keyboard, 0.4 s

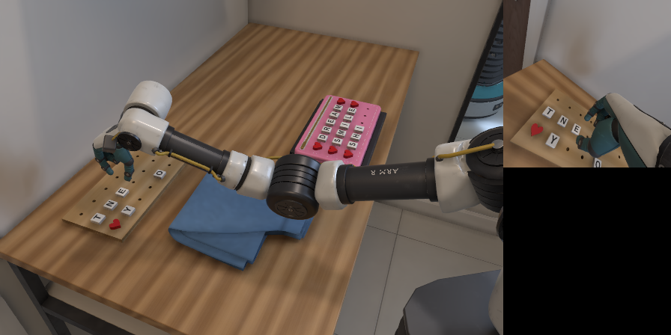R -293 611 694, -1 100 1, -92 -1 39, 18, tips 15 24 124, 15 70 125, 7 44 74, -10 40 66, -21 39 59. Base. Camera 710, 0 65 76, 100 0 0

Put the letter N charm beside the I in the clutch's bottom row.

B 20 -2 2.0
